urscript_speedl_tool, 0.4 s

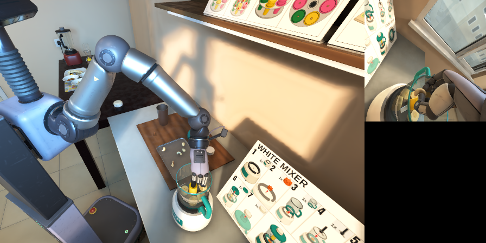R 59 514 341, 0 100 0, -4 0 -100, 4, tips 15 25 90, 15 47 92, 6 37 57, -8 35 51. Base. Camera 726, 0 62 78, 100 1 0

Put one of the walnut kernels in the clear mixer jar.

speedl(in_tool([-0.006, -0.091, -0.105, 0.00, 0.00, -0.15]), a=5)
rq_move(206)
set_thumb([-0.001, -0.011, 0.003])
set_index([-0.002, 0.026, 0.000])
set_middle([0.000, -0.001, 0.012])
set_ring([0.000, -0.003, 0.009])
set_base([0.000, 0.000, 0.000])
